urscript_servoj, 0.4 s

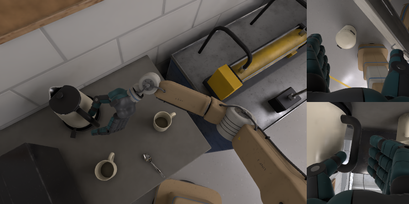R joints 14 51 72 -77 58 17, 627 -436 162, 65 59 -48, -70 70 -8, 54, tips 0 -42 181, 43 38 184, 14 38 184, -14 38 184, -43 38 184. L joints 50 14 60 16 -109 98, 653 241 126, 0 0 -100, 0 -100 0, 156, tips 0 97 180, 43 -93 183, 14 -93 183, -14 -93 183, -43 -93 183. Torso joints 647. Camera 414 -317 932, 2 -31 -95, -97 -22 5
servoj([0.2528, 0.8891, 1.2556, -1.3356, 1.0196, 0.2949]) # right
rq_move(166) # right
set_thumb([0.000, -0.042, 0.181]) # right
set_index([0.043, 0.038, 0.184]) # right
set_middle([0.014, 0.038, 0.184]) # right
set_ring([-0.014, 0.038, 0.184]) # right
set_little([-0.043, 0.038, 0.184]) # right
servoj([0.8807, 0.2395, 1.0485, 0.2741, -1.8967, 1.7115]) # left
rq_move(0) # left
set_thumb([0.000, 0.097, 0.180]) # left
set_index([0.043, -0.093, 0.183]) # left
set_middle([0.014, -0.093, 0.183]) # left
set_ring([-0.014, -0.093, 0.183]) # left
set_little([-0.043, -0.093, 0.183]) # left
set_torso([0.647])

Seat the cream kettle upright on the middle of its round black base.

servoj([0.1198, 1.1169, 1.3755, -1.0983, 0.9904, 0.3033]) # right
set_middle([0.014, 0.037, 0.184]) # right
set_ring([-0.014, 0.037, 0.184]) # right
set_little([-0.043, 0.037, 0.184]) # right
servoj([0.8814, 0.2405, 1.0456, 0.2747, -1.8948, 1.7106]) # left
